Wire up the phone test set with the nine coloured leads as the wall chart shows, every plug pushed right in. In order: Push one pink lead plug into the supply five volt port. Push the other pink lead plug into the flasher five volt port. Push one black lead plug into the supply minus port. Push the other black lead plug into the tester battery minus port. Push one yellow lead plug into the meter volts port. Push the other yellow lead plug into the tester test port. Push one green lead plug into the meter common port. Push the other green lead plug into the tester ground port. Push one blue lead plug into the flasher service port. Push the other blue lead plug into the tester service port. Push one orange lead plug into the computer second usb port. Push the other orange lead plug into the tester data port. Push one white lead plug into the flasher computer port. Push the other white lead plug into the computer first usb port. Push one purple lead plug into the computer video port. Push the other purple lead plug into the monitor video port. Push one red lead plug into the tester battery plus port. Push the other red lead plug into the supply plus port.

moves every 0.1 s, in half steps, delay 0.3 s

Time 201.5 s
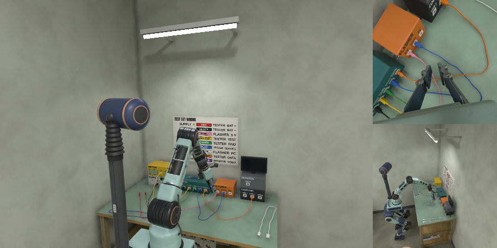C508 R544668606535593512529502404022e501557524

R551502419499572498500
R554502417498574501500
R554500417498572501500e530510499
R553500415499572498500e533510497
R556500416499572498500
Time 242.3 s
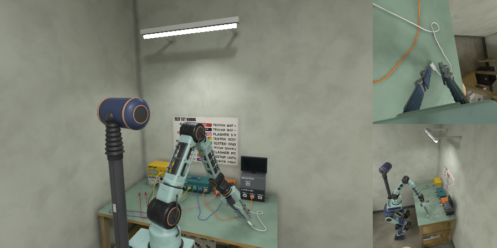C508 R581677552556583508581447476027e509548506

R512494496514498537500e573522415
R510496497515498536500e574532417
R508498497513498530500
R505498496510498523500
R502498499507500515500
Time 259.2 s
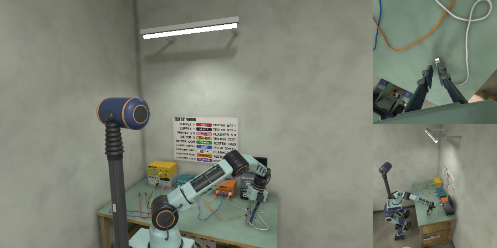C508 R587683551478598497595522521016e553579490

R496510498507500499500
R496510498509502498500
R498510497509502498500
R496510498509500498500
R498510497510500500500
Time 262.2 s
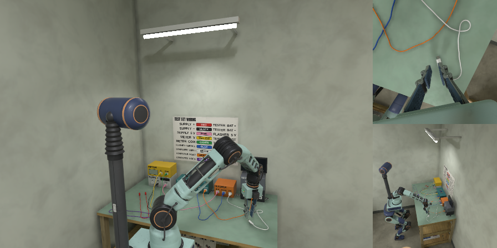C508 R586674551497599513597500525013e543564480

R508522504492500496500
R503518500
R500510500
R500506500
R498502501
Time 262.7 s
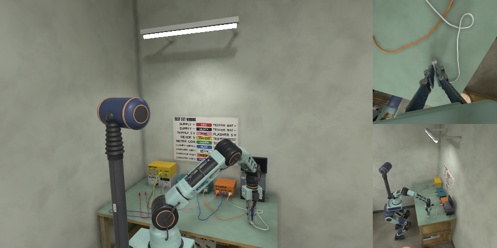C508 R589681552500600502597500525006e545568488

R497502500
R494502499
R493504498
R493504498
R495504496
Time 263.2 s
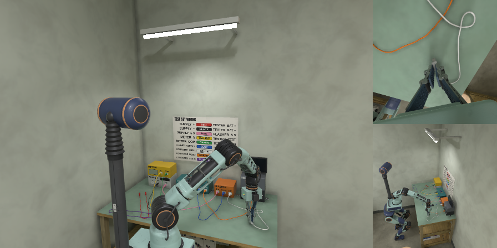C508 R589682552500600502597499525006e545568488

R496504498
R494504499
R492502499
R492498499
R493496498e501500492
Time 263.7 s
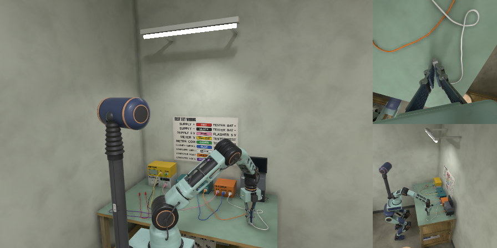C508 R587683552500600502597499525006e545567488

R493498498e501502492
Re500502497
hold
R501500502500500500493
hold
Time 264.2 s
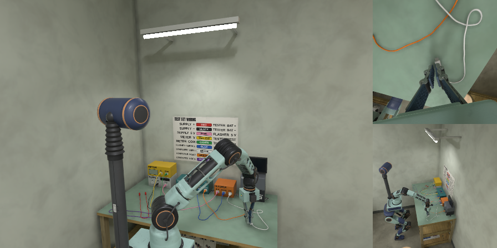C508 R585683551500600502597499525006e544567487

R500502500
hold
R502500499
R508500501
R515500503
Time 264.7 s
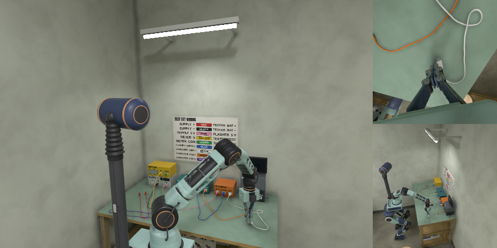C508 R585683551500600502597499525000e544567487

R516500505
R514504505
R508506504
R501506502501500502517
R500504500
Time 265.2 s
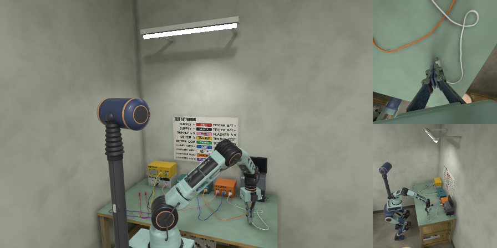C508 R588682552500600502597499525000e546568488

R500504500500500503500
R502506503497498515500
R505508504492498529500
R505510504490500536500
R504512502491500537500
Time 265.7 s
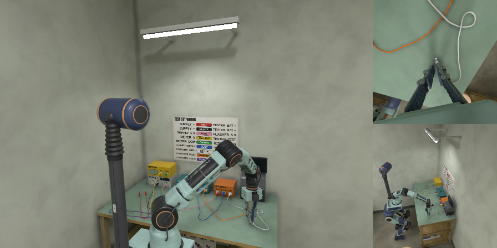C508 R589682552500600502597500525016e546569487

R501512502491500537500
R498512501491500535500
R492510499494500522500
R488508497
R488508497
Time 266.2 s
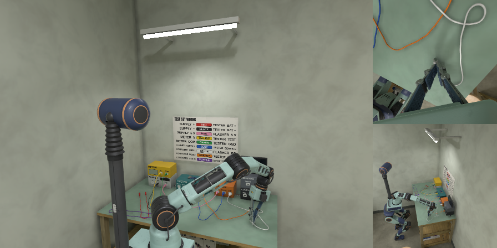C508 R591683552470595494592530524014e556588495

R489506499
R490502497
R489500496
R490500497
R490500497500500497500
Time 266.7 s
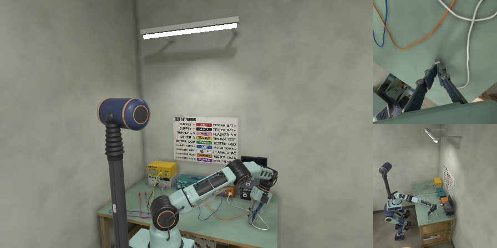C508 R588684552461592492589540523014e557593497

R493502498505500486500
R493502498508500474500
R495500496509500465500
R494500499510500467500
R496500498510502477500
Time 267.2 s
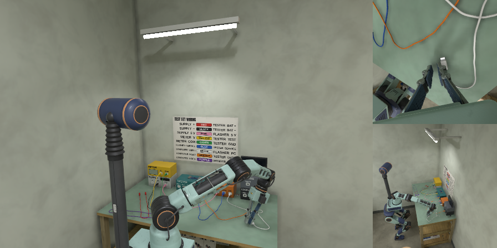C508 R585684551465593493590536524017e556588494

R499500498508502491500
R499500498508500497500
R499500498509500498500
R499498498510500497500
R500500497510500497500
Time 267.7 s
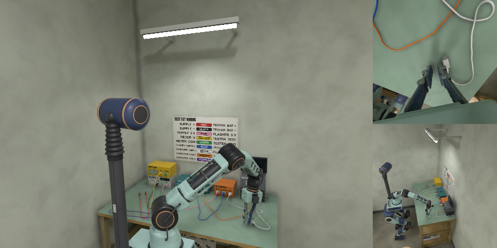C508 R584684551488599501596512525017e549573487

R499500498508500497500
R499498498508502497500
R500498500509502498500
R500500497510500497500
R499502498510500497500
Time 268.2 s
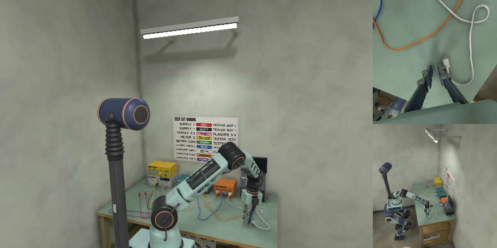C508 R584684550491599509596507525017e548570482

R499500498508500497500
R500500500508500497500e501498479
R500500500508500497500
hold
hold
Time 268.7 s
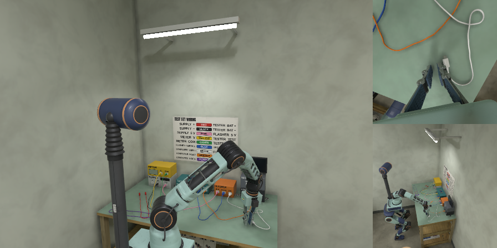C508 R584684550494598518597501525017e547567476

R500480500
R506460501498500504506
R522454508493500513500
R538466516487500523511
R541480516487500525500
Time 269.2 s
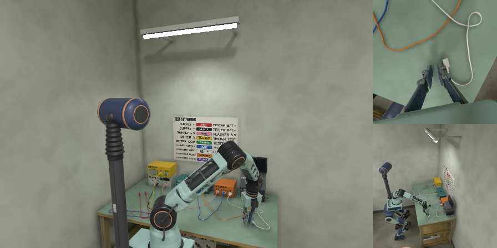C508 R584683550495598521597499525017e546566474

R534488514489500521500
R519496508493500511500
R508500504496500505500
hold
hold
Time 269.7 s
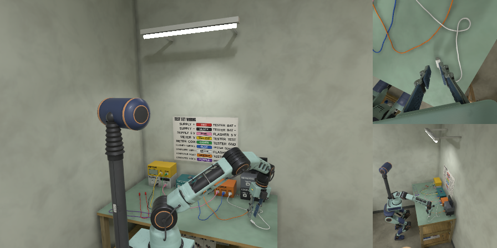C508 R593674553477597511595519524028e553578483

hold
hold
R498524501498500491495
R496546501498500484500
R496548501497500487500
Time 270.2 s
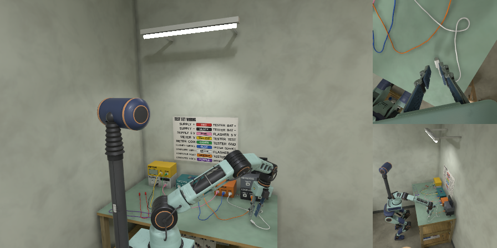C508 R593674553476596510595521524028e554579484

R502536499
R502520499
R500506500500500500477
hold
hold
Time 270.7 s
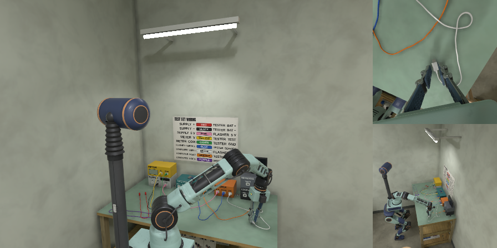C508 R593684553484598509596514523023e554579485

hold
R500496500
R500480500
R499458506500500497500
R497440525503508488500
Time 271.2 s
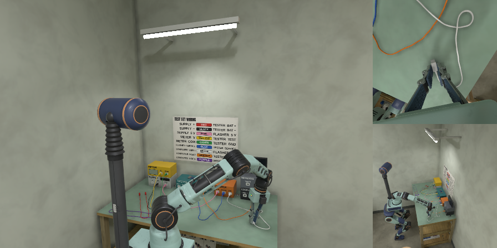C508 R593684553484598509596514524015e553579485

R495436552504518476500
R493456582505526464500
R492486600504534454500e436450570
R488500611503536449500e427466598
R487500614501536449500
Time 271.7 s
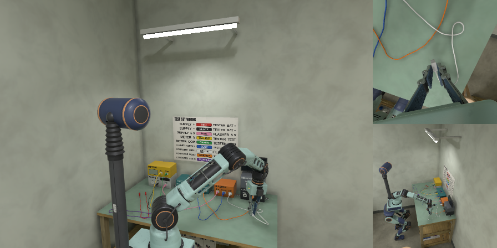C508 R592671561497599512599501515015e544567490

R489500615496536450500
R492500613493536449500
R496504609492532453500
R500512604491528459500
R505528585492518471500
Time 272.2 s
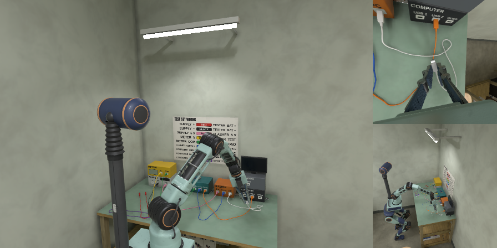C508 R589671591543590504589458483015e524568522

R511542563498508484500
R515536542
R515524532
R508512519
R503506508
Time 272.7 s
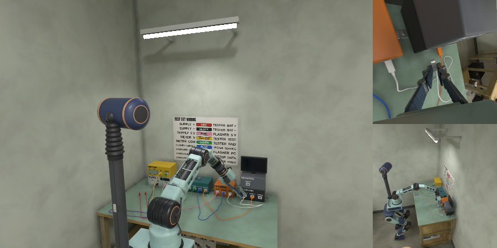C508 R589676612563577489572437471015e516590544

hold
hold
hold
hold
R502500499502500506500
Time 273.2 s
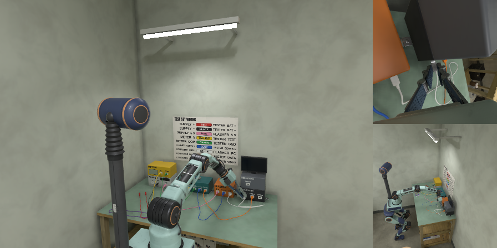C508 R591680617563577489572437471015e516598547

R500498497505500514500
R502496496508500519500
R501496494507500522500
R502498496508500524500
R502498496508500524500
R502498496507500522500
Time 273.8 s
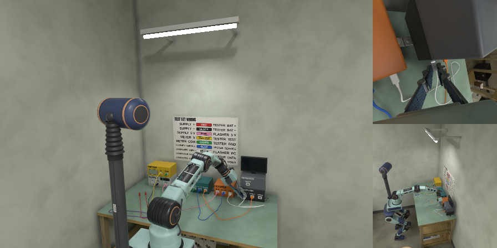C508 R591679616557582492577444469015e520596544

R502498496507500522500
R502498496509500521500
R502498496509500521500
R502498496509500521500
R502500496507500522500
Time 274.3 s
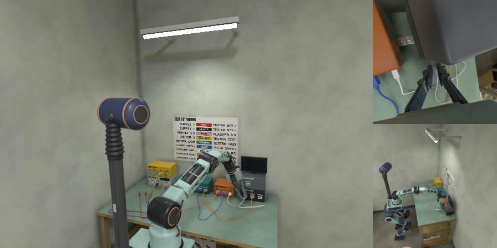C508 R592678615536593499587466465015e529596538

R502498496506500518500
R500500497505500514500
R499500498505500509500
R502500499502500506500
R500500500
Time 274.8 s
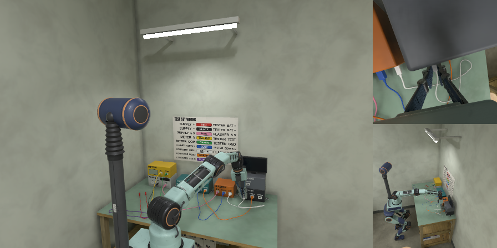C508 R593678614519598506592485463015e535599534

hold
hold
hold
hold
R497500502 B500499500
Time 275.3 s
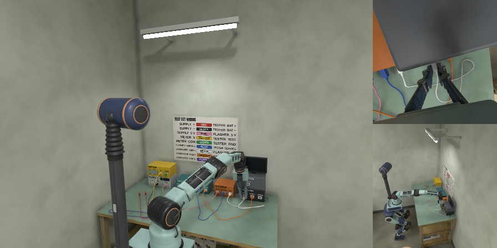C508 R593678614515599508592489463015e536600534

R494500502 B500497500
R490500503 B500495500
R488500504 B500493500
R484500505 B500491500
R482500506 B500490500
R481498508 B500489500
R476500508500500503500 B500488500
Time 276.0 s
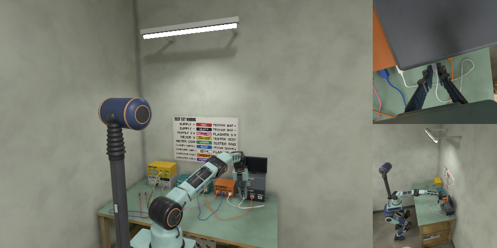C508 R592678614515599508592489463015e537599533

R475500510 B500487500
R475502510e496494498 B500486500
R472500509e496490498 B500485501
R472500509 B500485501
R469500512 B500484500
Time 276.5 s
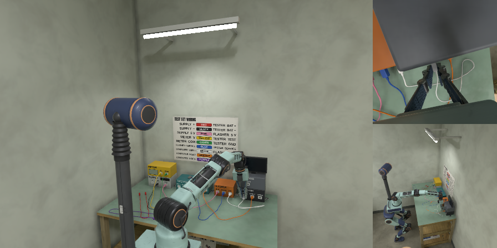C508 R592678614514599508592490463015e541597532

R469500512 B500484500
R469500512 B500483500
R469500512 B500484500
R470500511 B500484500
R472500509 B500485500
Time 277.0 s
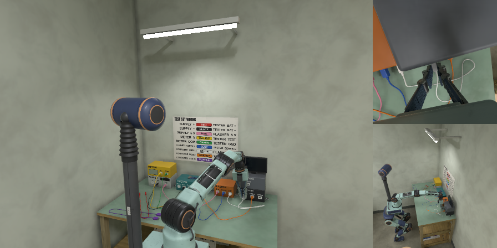C508 R592678614514599508593490463015e546594529

R470498511 B500485500
R473500511 B500485500
R475500510 B500486500
R478500507 B500488500
R481500508 B500489500
